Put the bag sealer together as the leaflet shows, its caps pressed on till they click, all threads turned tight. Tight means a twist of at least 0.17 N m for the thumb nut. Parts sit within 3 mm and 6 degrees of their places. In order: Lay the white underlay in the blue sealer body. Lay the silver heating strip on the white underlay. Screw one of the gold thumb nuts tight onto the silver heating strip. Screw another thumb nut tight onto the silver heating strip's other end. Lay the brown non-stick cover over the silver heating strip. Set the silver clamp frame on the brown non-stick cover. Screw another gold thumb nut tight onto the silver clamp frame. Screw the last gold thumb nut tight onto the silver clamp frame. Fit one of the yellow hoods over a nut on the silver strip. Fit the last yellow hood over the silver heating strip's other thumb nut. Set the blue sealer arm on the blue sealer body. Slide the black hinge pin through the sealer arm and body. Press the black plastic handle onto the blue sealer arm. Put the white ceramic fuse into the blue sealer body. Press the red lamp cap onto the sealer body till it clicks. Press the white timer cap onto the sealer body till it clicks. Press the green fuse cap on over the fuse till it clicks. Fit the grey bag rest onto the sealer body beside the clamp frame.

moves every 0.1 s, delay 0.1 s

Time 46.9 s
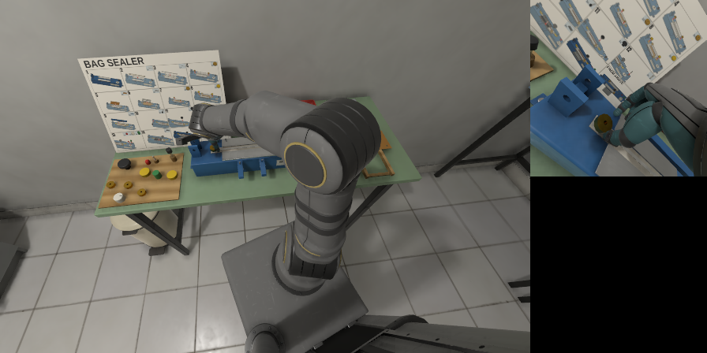C557 R458628363500600500486500599019t507516605i513559606m506536562e517547291 E475557

R480500500500498501500t507504500
R487500489500498501500t508508500
R497499476500498500500t506509499
R508499477500498500500t501503500
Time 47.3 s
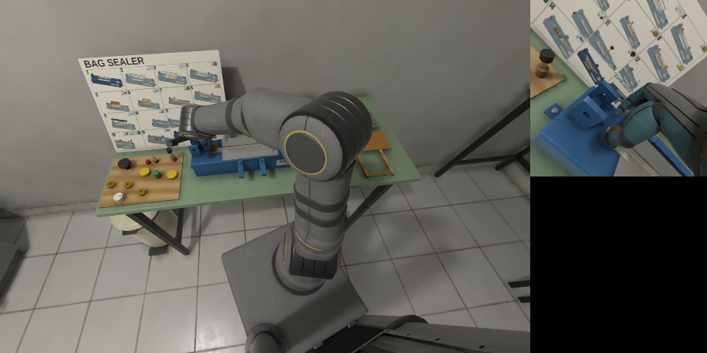C557 R453628359500600500484500599015t515520605i513559605m506536562e517547291 E475557

R515499489500498500500t498500500
R518500501500498500500
R519501505500498500500t498499500
R523501504
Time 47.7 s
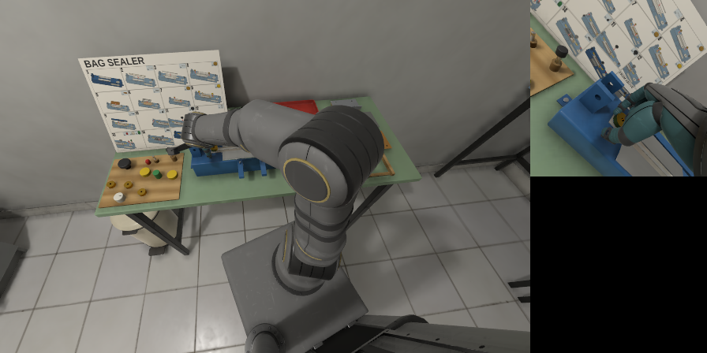C557 R457627356500600500481499598016t513520605i514563606m505536562e517545283 E475557

R523501503499499500500
R514500512500498500500i499491499
R502499525i500492499
R496500526i500498500
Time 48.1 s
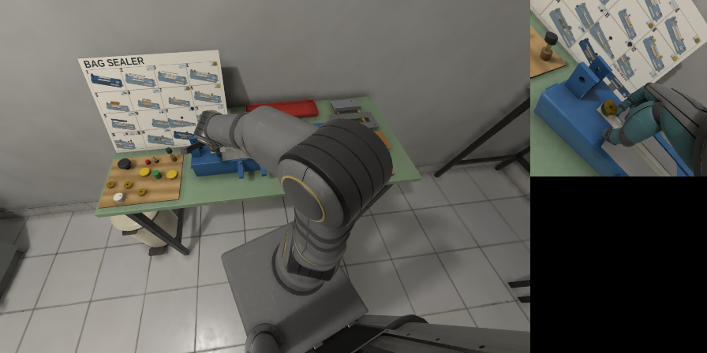C557 R462628361500600500478499598015t513520605i512558605m506536562e517545283 E475557

R497500517i500501500
R499500505500500500500
R500499501i500501500
hold
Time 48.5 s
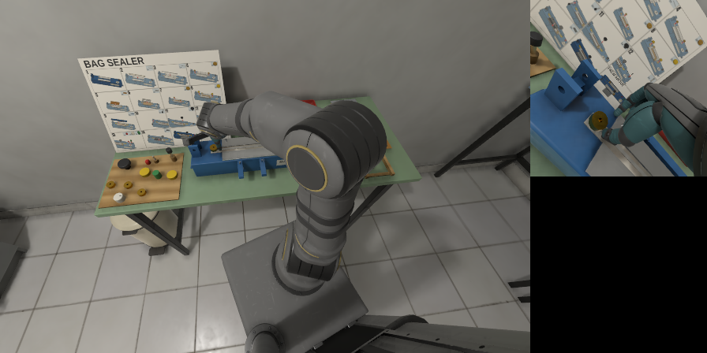C557 R461628364500600500478500598015t513520605i512559605m506536562e518546288 E475557

hold
R495500498500499500500
R489500495
R484500494500498500500
R482500495500498500500
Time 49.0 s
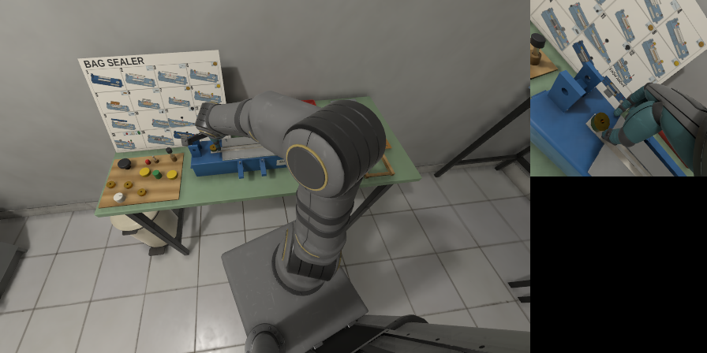C557 R459628363500600500477500597016t508519604i513559605m506536562e518546289 E475557

R479500497500498500500t505501500
R479500496500498500500t508504500
R488499487500498500500t509508500
R502500476500498500500t506508499
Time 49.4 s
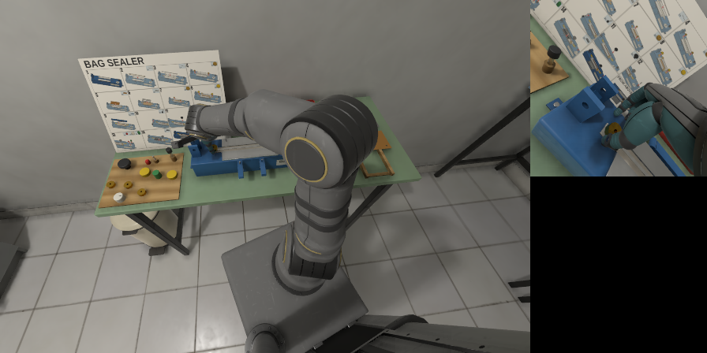C557 R453628361500600500475500597017t513518605i513559605m506536562e517547292 E475557

R512499479500498500500t500502500
R516500492500498500500
R517500504499498500500t497499500
R519500507499498500500
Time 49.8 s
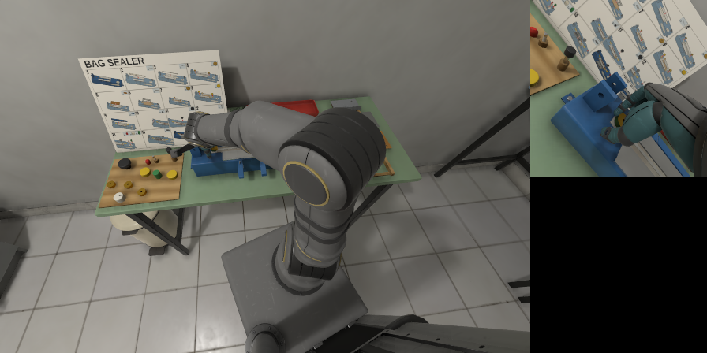C557 R456628356500600501471499596015t514520605i514561606m505536562e517545283 E475557

R523500506t499499500
R522501505500499500500i499493499
R511501514500498500500i500491499
R498500525i500492499
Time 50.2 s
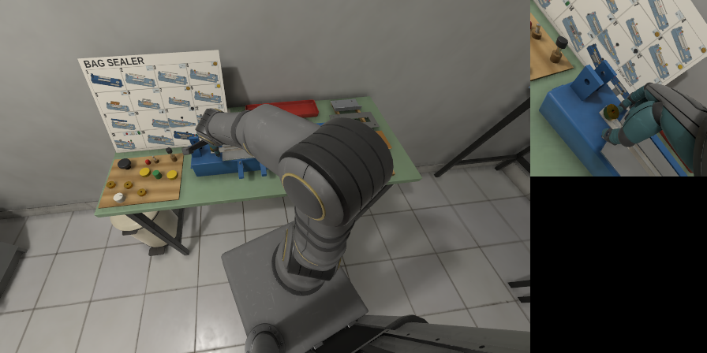C557 R462628358500600500470500595016t513520605i512561606m506536562e516545280 E475557

R489500522500498500500i500498500
R485500509500498500500i500501500
R484499497
R483499494500498500500
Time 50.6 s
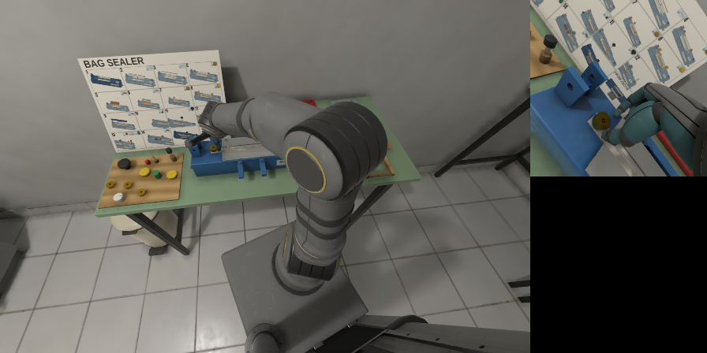C557 R459628363500600500468500595016t510519604i513558605m506536562e518546288 E475557

R480499495500498500500t505502500
R480500495500498500500t507505500
R490499485500498500500t508508499
R504500476500498500500t505509499
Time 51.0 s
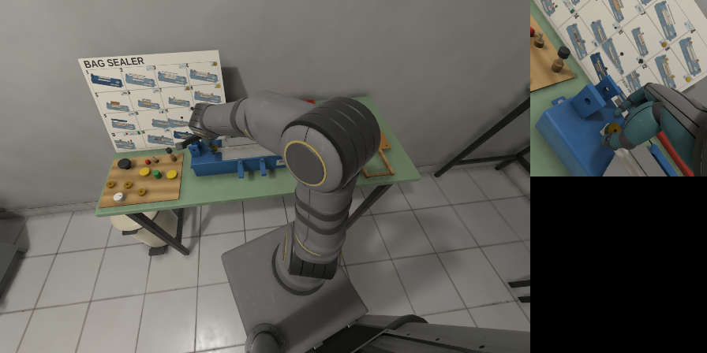C557 R453628361500600500466500594018t513517605i513559605m506536562e517547290 E475557

R514499480t500502500
R517500494500498500500t498499500
R517500506
R518501509499498500500
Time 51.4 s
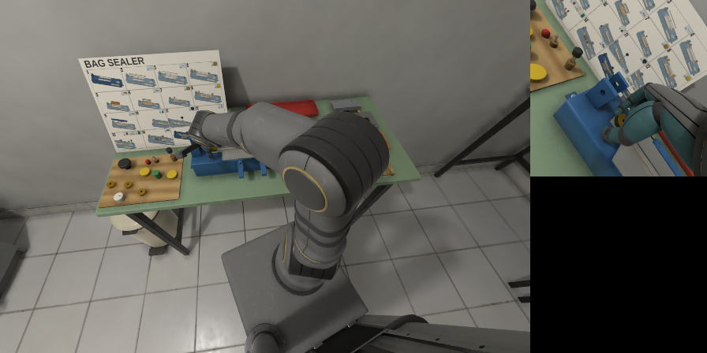C557 R456628356500600500463500593015t514520604i514560605m505536562e517545281 E475557

R522500507
R522501506i499493499
R510500515i499491499
R496500524i500492499
